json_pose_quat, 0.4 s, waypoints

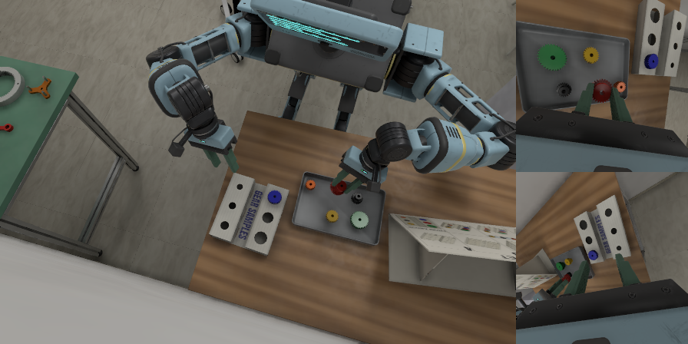R 606 -148 999, 22 35 -91, -10 -92 -37, 48. L 517 152 881, 32 -32 -89, -15 -95 29, 30. Base. Camera 887 70 1792, -34 -16 -93, -34 94 -3
{"right": {"position": [0.606, -0.148, 0.999], "rotation": [0.184, -0.976, 0.070, -0.098], "gripper": 0.048}, "left": {"position": [0.517, 0.152, 0.881], "rotation": [0.158, 0.971, -0.049, 0.171], "gripper": 0.030}, "base": [0.000, 0.000, 0.000]}

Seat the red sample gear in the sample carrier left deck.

{"right": {"position": [0.587, -0.111, 1.016], "rotation": [0.326, -0.930, 0.164, -0.033], "gripper": 0.052}, "left": {"position": [0.526, 0.137, 0.928], "rotation": [0.331, 0.929, 0.005, 0.164], "gripper": 0.000}}
